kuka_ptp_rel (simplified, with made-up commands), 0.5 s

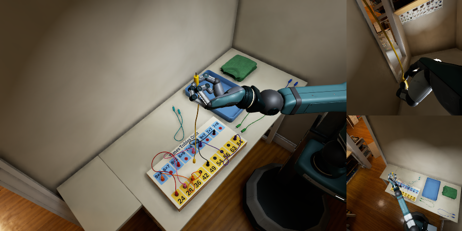R joints 46 1 86 -20 -110, 458 -464 669, 5 -87 50, 100 5 -1, 2, tips 19 35 106, 19 58 107, 6 45 62. Torso joints 486. Base. Camera 816 -186 1098, -42 -44 -79, -65 76 -8

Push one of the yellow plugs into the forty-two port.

GRIP(0.0)
